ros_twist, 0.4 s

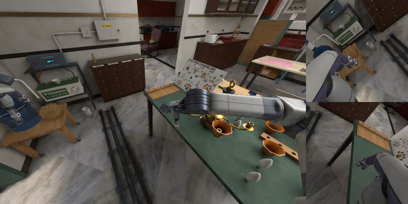R 484 -102 974, 0 2 -100, 98 20 0, 96, tips 15 -12 123, 24 104 125, 6 106 125, -10 40 66, -21 39 60. L 449 551 1077, 8 4 -100, -86 -50 -9, 96, tips 15 10 124, 24 -101 126, 6 -104 125, -10 -40 66, -22 -39 59. Base. Head 0 40. Camera 135 0 1377, 77 0 -64, 0 -100 0

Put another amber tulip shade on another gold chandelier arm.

right_twist: {linear: {x: -0.039, y: -0.268, z: 0.034}, angular: {x: -0.01, y: 0.00, z: -0.74}}
right_gripper: {position: 0.096}
right_thumb: {thumb_x: 0.000, thumb_y: 0.000, thumb_z: 0.000}
right_index: {index_x: 0.000, index_y: 0.000, index_z: 0.000}
right_middle: {middle_x: 0.000, middle_y: 0.000, middle_z: 0.000}
right_ring: {ring_x: 0.000, ring_y: 0.000, ring_z: 0.000}
right_little: {little_x: 0.000, little_y: 0.000, little_z: 0.000}
left_twist: {linear: {x: 0.000, y: 0.000, z: 0.000}, angular: {x: 0.00, y: 0.00, z: 0.00}}
left_gripper: {position: 0.096}
left_thumb: {thumb_x: 0.000, thumb_y: 0.000, thumb_z: 0.000}
left_index: {index_x: 0.000, index_y: 0.000, index_z: 0.000}
left_middle: {middle_x: 0.000, middle_y: 0.000, middle_z: 0.000}
left_ring: {ring_x: 0.000, ring_y: 0.000, ring_z: 0.000}
left_little: {little_x: 0.000, little_y: 0.000, little_z: 0.000}
cmd_vel: {linear: {x: 0.000, y: 0.000}, angular: {z: 0.000}}
head: {pan: 0.00, tilt: 0.00}
